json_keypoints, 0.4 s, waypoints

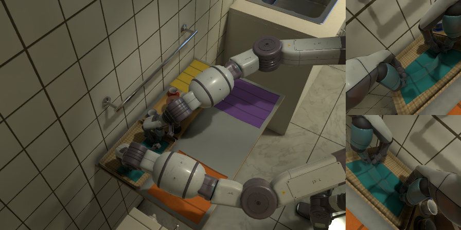R 915 218 36, -3 0 -100, 100 0 -3, 0, tips 21 51 152, 30 69 154, 6 68 153. L 964 384 37, -3 1 -100, -89 45 3, 0, tips 22 -51 151, 29 -70 153, 6 -70 153. Base. Camera 507 987 1278, 24 -58 -78, -94 -35 -2
{"right": {"points": [918.8, 218.9, 155.8, 905.0, 218.3, 36.2, 925.0, 218.3, 35.5], "thumb": [21.5, 51.2, 151.7], "index": [29.5, 68.6, 154.0], "middle": [5.8, 68.0, 152.9]}, "left": {"points": [967.2, 382.9, 157.0, 954.7, 388.6, 37.4, 972.5, 379.7, 36.7], "thumb": [21.6, -50.7, 151.0], "index": [29.5, -70.0, 153.4], "middle": [6.0, -69.5, 153.2]}, "base": [0.0, 0.0, 0.000]}

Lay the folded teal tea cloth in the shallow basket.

{"right": {"points": [917.6, 218.3, 152.2, 906.9, 218.4, 32.3, 926.9, 218.5, 32.2], "thumb": [22.7, 58.8, 149.4], "index": [29.2, 61.0, 151.2], "middle": [5.9, 67.4, 152.7]}, "left": {"points": [966.4, 382.3, 152.3, 957.3, 387.0, 32.3, 975.2, 378.1, 32.3], "thumb": [22.9, -56.5, 149.0], "index": [29.3, -64.3, 151.5], "middle": [6.1, -68.1, 152.1]}, "base": [0.0, -0.1, 0.000]}
